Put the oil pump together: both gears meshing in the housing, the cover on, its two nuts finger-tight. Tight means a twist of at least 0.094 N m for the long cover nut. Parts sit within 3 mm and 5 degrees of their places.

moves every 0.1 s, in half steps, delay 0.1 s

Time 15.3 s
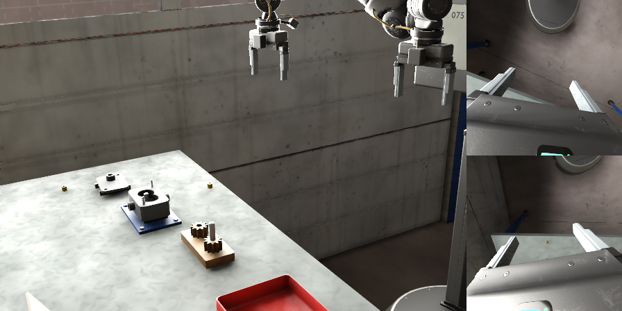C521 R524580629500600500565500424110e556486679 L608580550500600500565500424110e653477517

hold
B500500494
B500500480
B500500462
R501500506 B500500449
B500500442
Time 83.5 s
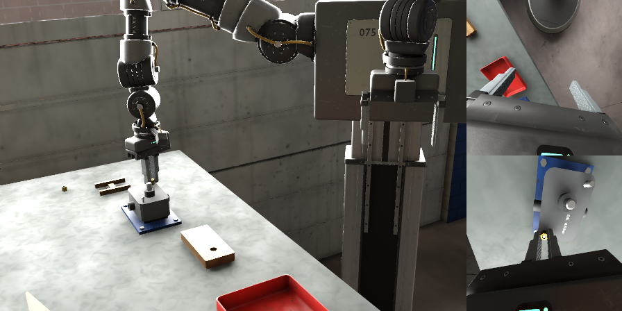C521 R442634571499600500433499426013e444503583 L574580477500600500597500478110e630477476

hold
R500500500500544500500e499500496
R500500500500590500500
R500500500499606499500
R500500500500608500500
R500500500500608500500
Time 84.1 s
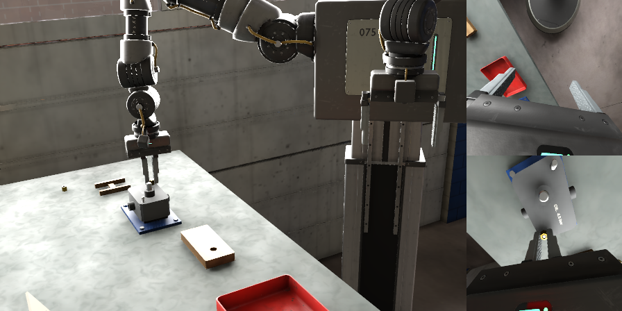C521 R442635571500600500402500481013e444503584 L574580477500600500597500478110e630477476

R500500500500608500500
R500500500500608500500
R500500500500608500500
R500500500500608500500
R500500500500608500500
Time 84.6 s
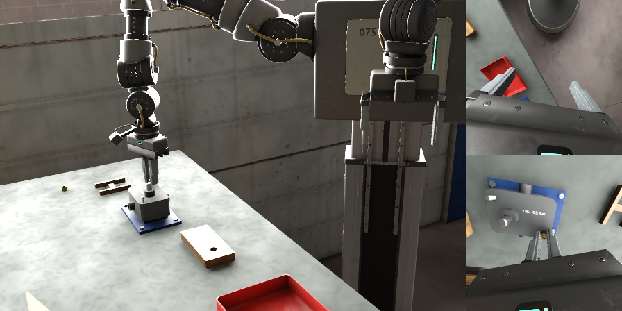C521 R442635571500600500432500574012e444504586 L574580477500600500597500478110e630477476

R500500500500608500500
R500500500501608501500
R500500500501608501500
R500500500500608500500
R500500500500608500500e500502500
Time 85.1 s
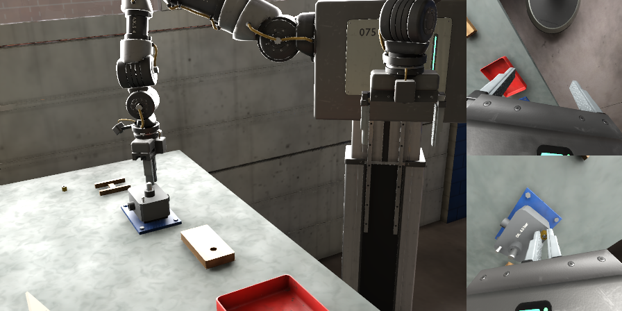C521 R442635571500600501528499596012e444505588 L574580477500600500597500478110e630477476

R500500500500608500500
R500502500500608500500
R500502500500608500500
R501502501500608500500
R501502501500604500500
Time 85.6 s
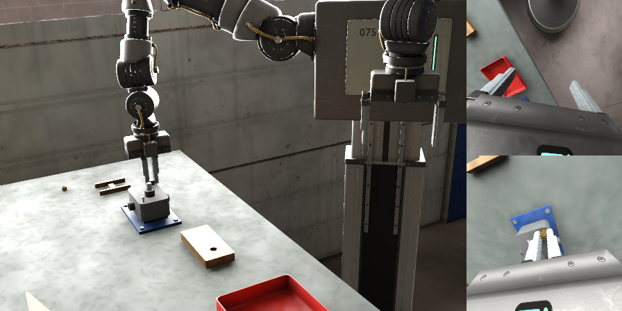C521 R442635571501600500596499526012e444505590 L574580477500600500597500478110e630477476

R501500501500578500500
R500500500500548500500
R500500500500532500500
R500500500500522500500
R501500501500512500500
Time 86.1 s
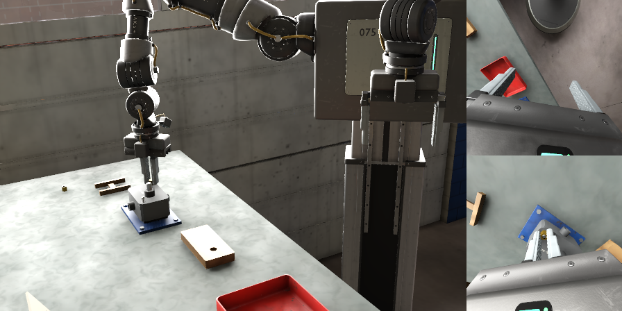C521 R442635571500600500596500471013e445505591 L574580477500600500597500478110e630477476

hold
hold
hold
R500500500500516500500
R500500500500528500500
R500500500500520500500
